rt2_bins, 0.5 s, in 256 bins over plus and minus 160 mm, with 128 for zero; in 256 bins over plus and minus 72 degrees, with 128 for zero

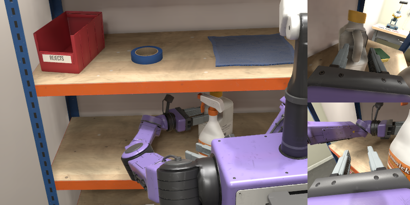R 480 147 971, 74 67 -5, 67 -74 0, 45. L 710 75 973, 30 -95 -5, -96 -30 0, 50. Camera -707 340 1807, 88 -5 -47, -9 -99 -6

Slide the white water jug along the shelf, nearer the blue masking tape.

0 128 128 128 128 128 128 133 131 117 129 128 128 128 120
